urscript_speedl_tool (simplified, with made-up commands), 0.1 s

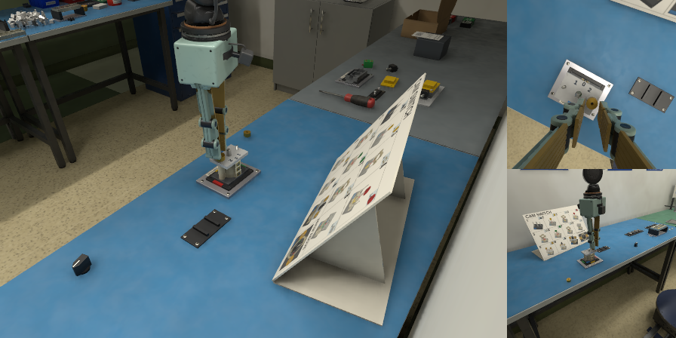R -87 440 692, 0 100 0, -28 0 -96, 25. Base. Camera 553, 0 59 81, 100 1 0

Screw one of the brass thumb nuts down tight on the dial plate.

speedl(in_tool([0.000, 0.015, -0.001, 0.01, 0.01, -1.47]), a=5)
rq_move(219)
set_base([0.000, 0.000, 0.00])
